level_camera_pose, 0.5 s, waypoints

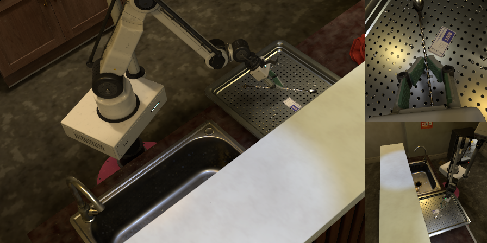R 183 1644 1485, 61 78 -16, -25 0 -97, 6. Camera 1941, -11 77 63, 99 14 0
R546911621561578484475500403006

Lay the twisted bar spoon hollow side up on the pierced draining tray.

R546916621560578484475500403000
